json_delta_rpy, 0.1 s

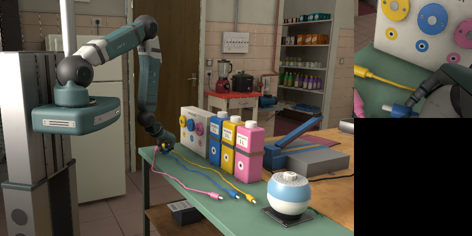R 261 395 24, -20 32 -92, 85 53 0, 4, tips 15 33 124, 18 60 125, 7 43 65. Base. Camera 605 -914 488, -21 95 -22, 98 22 1

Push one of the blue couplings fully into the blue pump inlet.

{"arm": {"position": {"x": 4.4, "y": 4.7, "z": 9.5}, "rotation": {"roll": 0.3, "pitch": 2.0, "yaw": -2.2}, "grip": 0.00}}
